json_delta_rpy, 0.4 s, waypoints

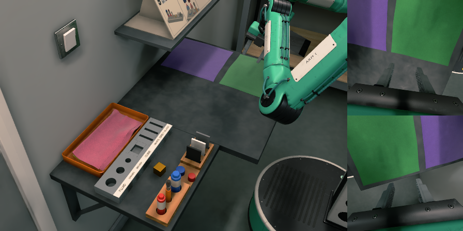R 437 -168 159, 25 0 -97, 97 0 25, 50. L 434 25 162, 26 -1 -97, -97 1 -26, 50. Base. Camera 158 1189 947, 33 -64 -69, -88 -48 2

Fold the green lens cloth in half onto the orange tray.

{"right": {"position": {"x": -13.3, "y": -5.3, "z": -129.9}, "rotation": {"roll": -0.4, "pitch": 14.9, "yaw": -0.5}}, "left": {"position": {"x": -10.0, "y": -8.4, "z": -132.2}, "rotation": {"roll": -0.4, "pitch": 14.8, "yaw": -0.5}}, "base": {"forward": 0.0, "left": 0.4, "turn_left": 0.0}}
